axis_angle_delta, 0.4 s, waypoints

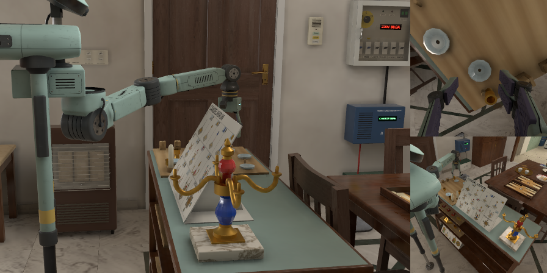R 821 335 92, 1 -1 -100, -76 65 -1, 69. Base. Camera 139 -1622 515, 28 94 -21, 96 -28 2

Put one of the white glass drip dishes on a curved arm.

position: -0.2 0.1 -6.1; rotation: 0.48 0.50 0.73 1.2
base: 0.0 0.0 0.0
